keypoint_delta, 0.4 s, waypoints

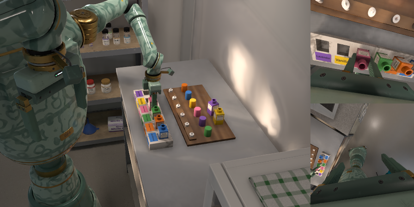R -187 379 476, 0 100 0, -54 0 -84, 110. L -9 808 1129, 0 100 0, 21 0 -98, 35. Base. Camera 879, 0 59 81, 100 0 0

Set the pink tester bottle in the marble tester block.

R500501499 L500512499498500508501500494 B500500500
